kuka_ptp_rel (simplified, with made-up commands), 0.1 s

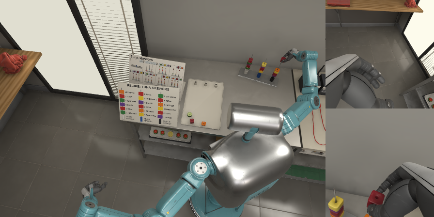R joints 26 70 16 66 61 -70 32, 468 -705 248, 37 27 -89, 60 -80 0, 12, tips 15 28 124, 16 66 125, 6 45 63. L joints 110 115 -68 70 102 -96 36, 218 684 340, 37 -64 -67, -52 -74 42, 36, tips 15 -21 125, 21 -72 126, 4 -72 125. Torso joints 353. Base. Camera -176 470 1433, 49 -19 -85, -45 -89 -6

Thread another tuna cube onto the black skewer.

R: PTP_REL {A1 -0.81, A2 -0.39, A3 0.58, A4 0.13, A5 -0.16, A6 0.37, A7 -0.09}
R: GRIP(0.0)
